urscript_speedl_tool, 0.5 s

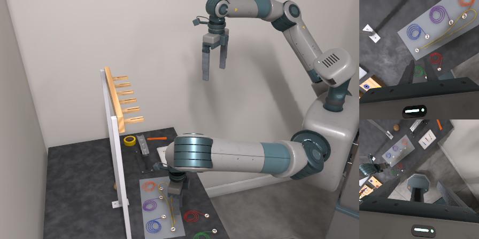R 140 575 1287, 0 100 0, 56 0 83, 128. L -12 1043 981, 0 100 0, 23 0 97, 32. Camera 1177, 0 53 85, 100 0 0

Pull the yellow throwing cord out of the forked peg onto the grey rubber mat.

halt
